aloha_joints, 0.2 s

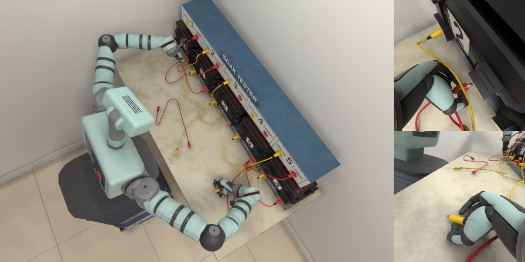R joints 101 90 -108 94 -58 96 79, 412 -334 -1, -57 4 -82, 7 100 0, 12, tips 14 22 90, 14 57 91, 6 37 62. L joints 87 90 -69 98 -120 84 -67, 613 375 49, 40 -52 -75, 1 -82 57, 2, tips 12 -28 90, 16 -47 92, 6 -38 52. Torso joints 110. Base. Camera 207 -456 1265, 20 32 -93, 87 -49 2
[1.519, 1.562, -1.197, 1.716, -2.089, 1.463, -1.168, 0.02, 0.012, -0.028, 0.090, 0.016, -0.047, 0.092, 0.006, -0.038, 0.052, 1.771, 1.576, -1.877, 1.640, -1.004, 1.669, 1.376, 0.15, 0.014, 0.022, 0.090, 0.014, 0.057, 0.091, 0.006, 0.037, 0.062, 0.110, 0.000, 0.000, 0.000]

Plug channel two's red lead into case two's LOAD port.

[1.521, 1.563, -1.196, 1.719, -2.090, 1.466, -1.166, 0.01, 0.018, -0.053, 0.073, 0.021, -0.024, 0.073, 0.006, -0.038, 0.052, 1.768, 1.573, -1.878, 1.637, -1.003, 1.670, 1.371, 0.16, 0.014, 0.022, 0.090, 0.013, 0.058, 0.092, 0.006, 0.037, 0.062, 0.110, 0.000, 0.000, 0.000]
